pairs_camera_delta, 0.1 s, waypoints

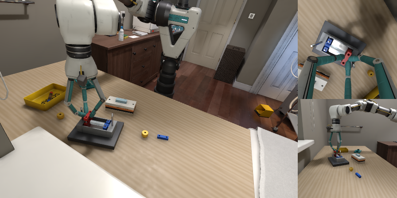R -209 50 510, -14 82 56, -98 -20 5, 8, tips 0 -14 199, 5 6 198, -6 6 198. Base. Camera 1214, 14 -82 -55

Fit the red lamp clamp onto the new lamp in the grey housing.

position x=-2 y=+10 z=+7 rotation rx=+0.0 ry=-0.5 rz=-0.2 grip=-8 thumb thumb_x=+0 thumb_y=+10 thumb_z=-3 index index_x=-6 index_y=-6 index_z=-3 middle middle_x=+6 middle_y=-6 middle_z=-3 | base forward=+0 left=+0 turn_left=+0.0
